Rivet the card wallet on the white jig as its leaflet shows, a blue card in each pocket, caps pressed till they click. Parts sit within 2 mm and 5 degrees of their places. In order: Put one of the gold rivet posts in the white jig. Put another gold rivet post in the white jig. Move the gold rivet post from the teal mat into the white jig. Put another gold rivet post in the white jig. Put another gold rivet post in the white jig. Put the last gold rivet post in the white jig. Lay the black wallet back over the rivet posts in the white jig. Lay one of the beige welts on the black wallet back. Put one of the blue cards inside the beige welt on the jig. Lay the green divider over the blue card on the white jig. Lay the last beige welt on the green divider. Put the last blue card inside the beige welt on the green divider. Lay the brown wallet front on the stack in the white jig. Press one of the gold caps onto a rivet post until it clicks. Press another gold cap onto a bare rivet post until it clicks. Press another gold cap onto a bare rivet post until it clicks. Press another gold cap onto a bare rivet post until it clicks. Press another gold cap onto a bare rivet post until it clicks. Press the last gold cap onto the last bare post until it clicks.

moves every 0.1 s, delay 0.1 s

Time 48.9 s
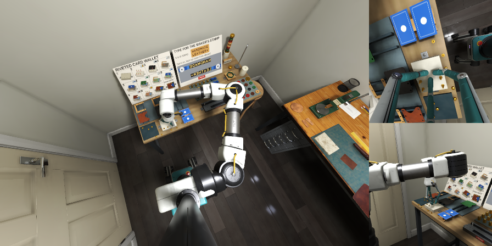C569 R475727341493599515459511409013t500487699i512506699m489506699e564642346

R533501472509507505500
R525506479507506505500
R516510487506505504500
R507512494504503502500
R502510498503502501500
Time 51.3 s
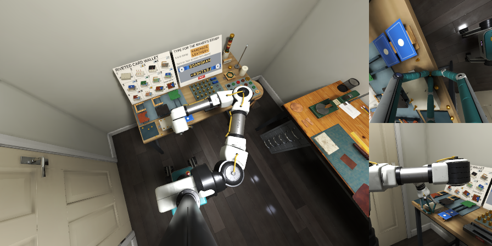C569 R486738335487595530448519417008t500490700i508505699m491505700e575648344

Rt500501499i498499499m502499499
Rt500504498i493496497m507496497
hold
hold
Ri495497498
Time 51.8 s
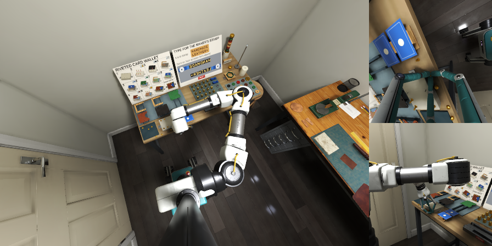C569 R486738335487595530448519417002t500493699i506503700m493504700e575648344

hold
hold
R500493497
R501487495500499499500e504491499
R502479493498497498500e507486498
R502475492497494496500e505484497
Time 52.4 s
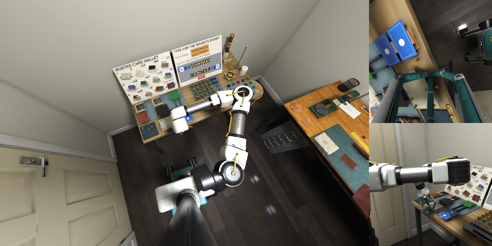C569 R486736334487595530448519417002t500493699i506503700m494504700e575646343

R498475495494490494500e505486498
R493478499493486493500e500488499
R487486504491484493500
R483492508491484493500
R481497510491484493500
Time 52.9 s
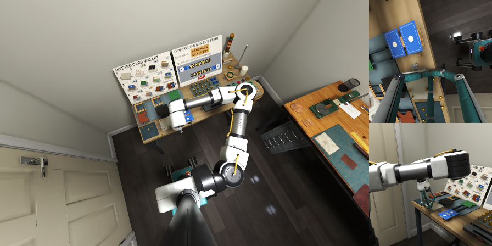C569 R485727332491598520464516408001t500493699i506503700m494504700e574640343

R480499510491483494500
R480500511491483494500
R481501510492484495500
R486503507493488496500
R491506504495491498500
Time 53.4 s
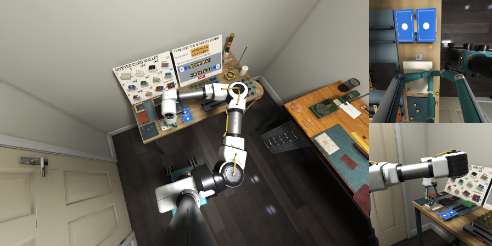C569 R477726336498600504489504401001t500493699i506503700m494504700e565642345

hold
hold
hold
hold
R500500499
R500502499
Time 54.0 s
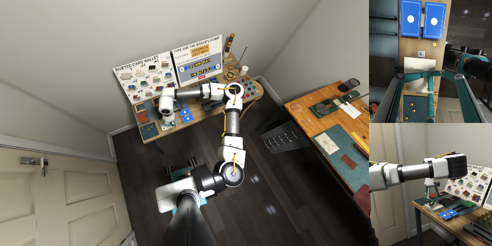C569 R476728337500600500497500400001t500493699i506503700m494504700e563644346

hold
R500502498
R499501499
R499501499
R499501499
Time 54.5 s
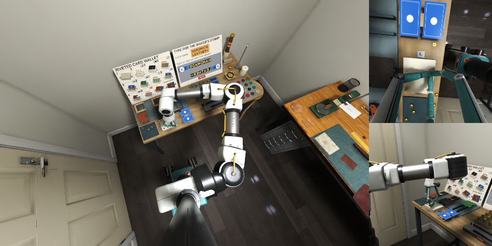C569 R476729337500600500497500400001t500493699i506503700m494504700e563644346

R499502499
R500502499
R500503499
R500503499
R499503498
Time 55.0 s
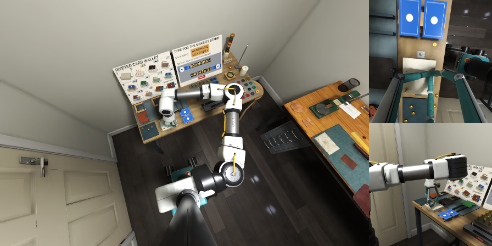C569 R476730337500600500497500400001t500493699i506503700m494504700e563645346

hold
hold
hold
Rt500502500i497499499m503498499
Rt500501500i500501500m500500501
Rt500499500i501501500m499501500
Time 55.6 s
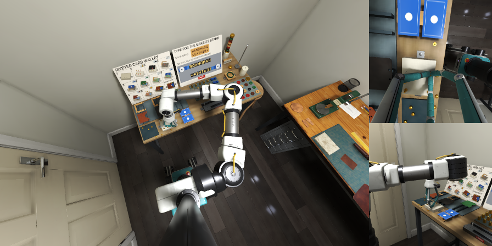C569 R476731337500600500497500400001t500493699i506503700m494504700e563645346

Rt500498500i502501500m499501500
Rt500498499m498501499
Rt500497500i502501500m497501500
Rt500496500i504502500m496502500
Ri503502500
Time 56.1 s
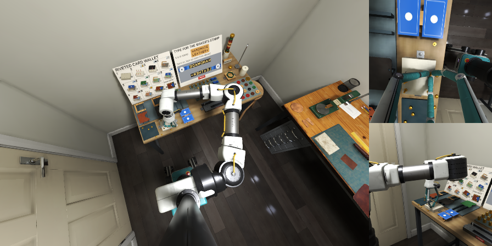C569 R476732337500600500497500400007t500490699i509505700m491505700e563646346

hold
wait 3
R499496499
R499493499
R499490499
R500488499500498499500
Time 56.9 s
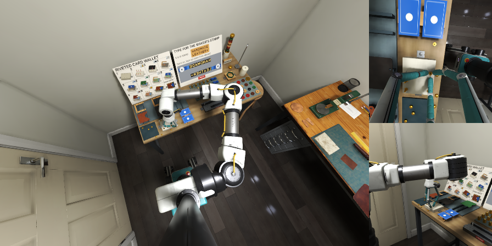C569 R476730337500600500497500400014t500487700i512507700m488507700e563645346

R504489499502488499500
R508492500504476498500
R511495500505466497500e507492498
R513497500505462496500e507492498
R513498500505461495500e507492498
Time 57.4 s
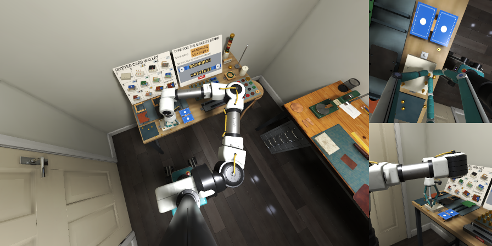C569 R479727338502600504527504404014t500487700i512507700m488507700e564643345

R513499499505461494500
R513499500505461493500
R514499500504460493500
R514499500504461492500
R514499500503461491500
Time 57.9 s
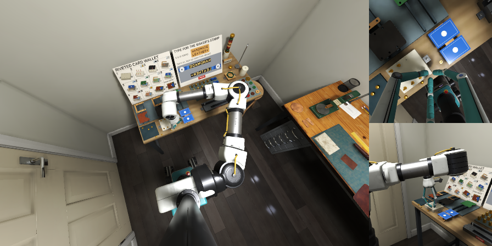C569 R485727339505599513577504436014t500487700i512507700m488507700e567639345

R513499500503461491500e504492497
R513500500503461490500
R513501500503461489500
R512503500503462489500
R510506502502462488500
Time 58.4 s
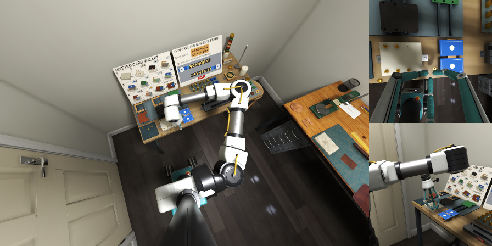C569 R491727340509597522599493491014t500487700i512507700m488507700e568636344

R508508502502464488500
R505509502502470489500
R502509501501479492500
R500506500501488495500
hold
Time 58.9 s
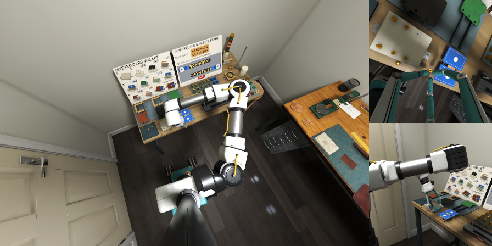C569 R495731342512595530591478535014t500487700i512507700m488507700e567636344

hold
hold
R499494498499500499500e501495499
R497489497497501497500
R493486500494501494500
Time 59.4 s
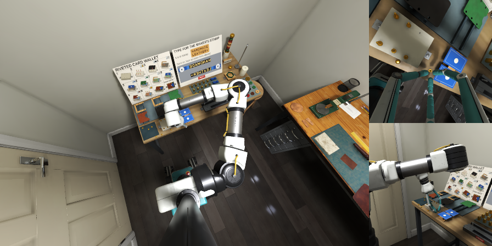C569 R495731342513595530590476537014t500487700i512507700m488507700e566635344

R490489503491502491500
R492497506489503489500
R495506507489503489500
R499510505492502492500
R500509503495501495500
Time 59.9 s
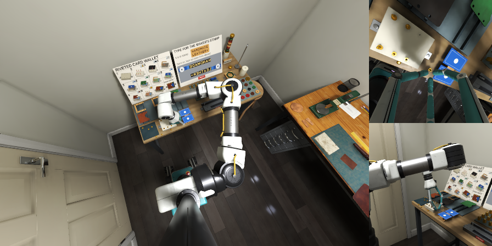C569 R493729343527595515587469538014t500487700i512507700m488507700e558635345

R501505500
hold
hold
hold
R501503500500500502500t500503500i498499500m503499500
R503507501499500503500t500505499i494496498m507496498
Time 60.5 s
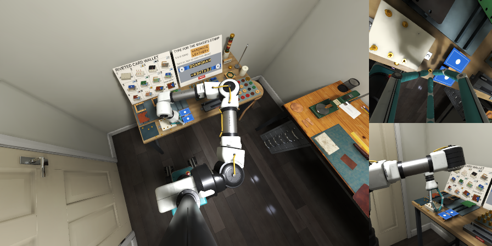C569 R494732343530595512586468539014t500487700i512507700m488507700e556637346

R505511501498500505500t500502500i498499500m502499500
R505512501498500505500
R504510501m498501500
R502508500
hold
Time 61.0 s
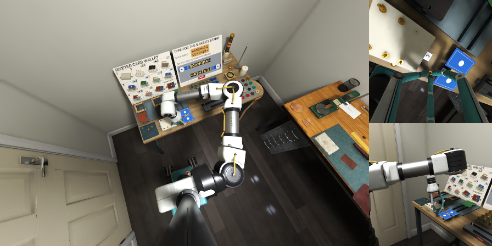C569 R495736344524596510588474539008t500490700i509505700m491505700e562640346

R500501499
hold
hold
Rt500505500i495497500m503498501
hold
Rt500505500i495497500m504498500
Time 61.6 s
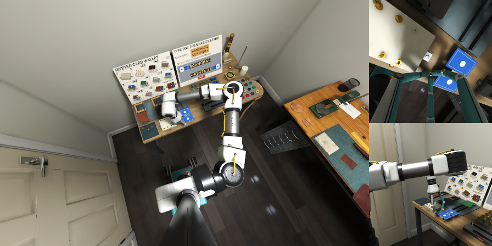C569 R495738344524597510588474539006t500491700i508505700m492505699e562641346

R499499499t500502499i497498498m503498498
Rt500505498i493496497m507496497
hold
hold
hold
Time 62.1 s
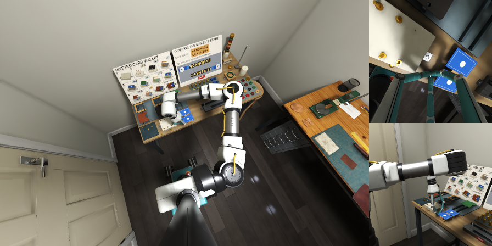C569 R495737344524597510588474539001t500494700i506503700m493504700e562641346

R498492498
R496485497
R492474497500502502500
R488469497500505504500
R482473503500510506500
